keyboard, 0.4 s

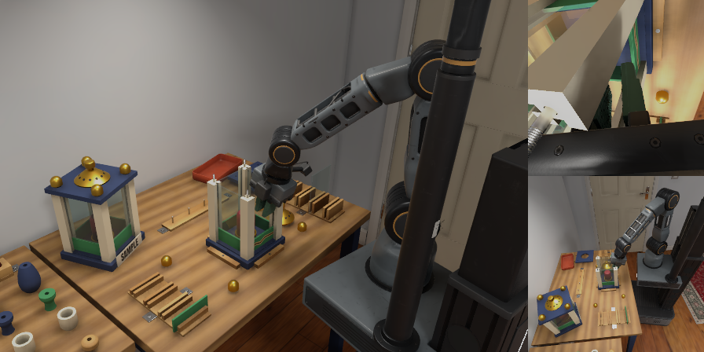R 17 599 941, -21 96 17, 73 27 -62, 14. Base. Camera 1516, 1 48 88, 100 -2 0

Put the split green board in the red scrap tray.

> f20 s1 e1
